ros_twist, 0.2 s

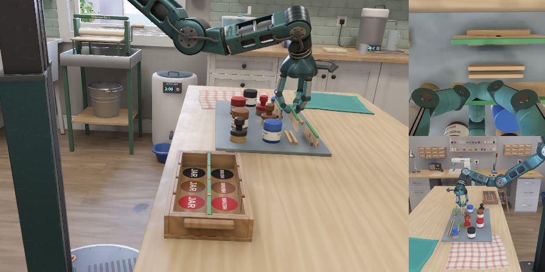R 582 -235 971, 0 0 -100, -76 -65 0, 2, tips 0 -7 151, 5 3 151, -12 7 152. Base. Camera 35 -1094 1251, 30 89 -35, 95 -30 4

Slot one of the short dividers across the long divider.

twist: {linear: {x: -0.083, y: -0.110, z: 0.016}, angular: {x: 0.02, y: 0.00, z: -0.45}}
gripper: {position: 0.002}
thumb: {thumb_x: 0.000, thumb_y: 0.000, thumb_z: 0.000}
index: {index_x: 0.000, index_y: 0.000, index_z: 0.000}
middle: {middle_x: 0.000, middle_y: 0.000, middle_z: 0.000}
cmd_vel: {linear: {x: 0.000, y: 0.000}, angular: {z: 0.00}}
